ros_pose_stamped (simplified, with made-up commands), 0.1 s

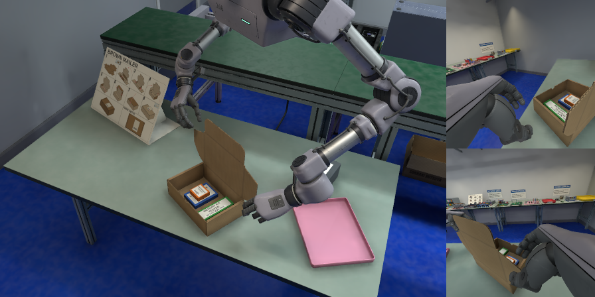R 126 -161 233, -15 63 -76, 95 30 6, 36, tips 15 22 124, 23 72 126, 5 72 125, -11 40 66, -27 38 60. L 166 254 178, 1 -51 -86, -98 19 -12, 41, tips 15 -19 124, 23 -74 125, 5 -75 125, -11 -40 66, -27 -37 60. Base. Camera 723 857 1112, -44 -62 -65, -82 57 1
right_pose: {position: {x: 0.1257, y: -0.1610, z: 0.2333}, orientation: {x: -0.545, y: -0.764, z: -0.225, w: 0.262}}
right_gripper: {position: 0.0357}
right_thumb: {thumb_x: 0.0152, thumb_y: 0.0216, thumb_z: 0.1241}
right_index: {index_x: 0.0227, index_y: 0.0722, index_z: 0.1259}
right_middle: {middle_x: 0.0050, middle_y: 0.0723, middle_z: 0.1251}
right_ring: {ring_x: -0.0113, ring_y: 0.0403, ring_z: 0.0661}
right_little: {little_x: -0.0270, little_y: 0.0376, little_z: 0.0597}
left_pose: {position: {x: 0.1661, y: 0.2542, z: 0.1779}, orientation: {x: 0.603, y: -0.753, z: 0.208, w: 0.162}}
left_gripper: {position: 0.0405}
left_thumb: {thumb_x: 0.0152, thumb_y: -0.0185, thumb_z: 0.1242}
left_index: {index_x: 0.0229, index_y: -0.0736, index_z: 0.1254}
left_middle: {middle_x: 0.0050, middle_y: -0.0745, middle_z: 0.1249}
left_ring: {ring_x: -0.0113, ring_y: -0.0400, ring_z: 0.0656}
left_little: {little_x: -0.0270, little_y: -0.0375, little_z: 0.0601}
base: {forward: 0.0000, left: 0.0000, turn_left: 0.000}

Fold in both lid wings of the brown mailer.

right_pose: {position: {x: 0.1308, y: -0.1649, z: 0.2305}, orientation: {x: -0.560, y: -0.749, z: -0.222, w: 0.277}}
right_gripper: {position: 0.0359}
right_thumb: {thumb_x: 0.0153, thumb_y: 0.0215, thumb_z: 0.1241}
right_index: {index_x: 0.0229, index_y: 0.0722, index_z: 0.1254}
right_middle: {middle_x: 0.0050, middle_y: 0.0726, middle_z: 0.1251}
right_ring: {ring_x: -0.0112, ring_y: 0.0404, ring_z: 0.0663}
right_little: {little_x: -0.0271, little_y: 0.0376, little_z: 0.0600}
left_pose: {position: {x: 0.1393, y: 0.2254, z: 0.2058}, orientation: {x: 0.601, y: -0.735, z: 0.226, w: 0.217}}
left_gripper: {position: 0.0365}
left_thumb: {thumb_x: 0.0152, thumb_y: -0.0245, thumb_z: 0.1242}
left_index: {index_x: 0.0229, index_y: -0.0706, index_z: 0.1254}
left_middle: {middle_x: 0.0050, middle_y: -0.0725, middle_z: 0.1249}
left_ring: {ring_x: -0.0114, ring_y: -0.0399, ring_z: 0.0653}
left_little: {little_x: -0.0270, little_y: -0.0375, little_z: 0.0591}
